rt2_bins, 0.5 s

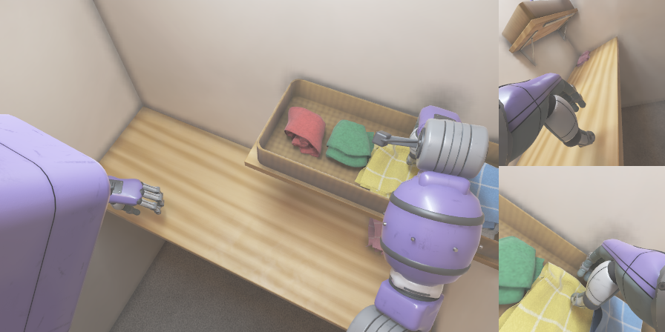R 631 -300 1152, 9 -1 -100, 100 -1 9, 31, tips 15 24 124, 21 70 125, 4 70 125, -13 70 122. L 375 220 888, 12 -25 -96, -43 86 -28, 46, tips 15 -16 124, 21 -77 125, 4 -78 125, -13 -78 122. Base. Camera 183 -213 1748, 42 26 -87, 44 -90 -5

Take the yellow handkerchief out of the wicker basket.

0 128 128 114 128 128 128 172 128 128 128 128 128 128 128 128 128 128 128 128 128 128 128 128 128 128 131 128 128 128 128 128 128 128 128 128 128 128 128 128 128 128
